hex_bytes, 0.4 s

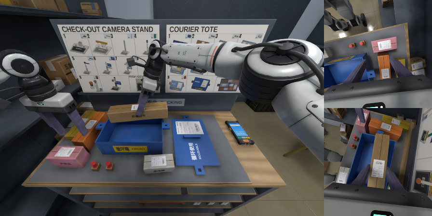R -107 315 401, -38 92 -4, -10 0 99, 59. L -357 339 283, 0 100 0, -100 0 7, 88. Base. Head 0 38. Camera 506, 0 62 79, 100 0 0

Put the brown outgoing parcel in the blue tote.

8EF87A92579D83790F9ED800800800800800800500800800800800800
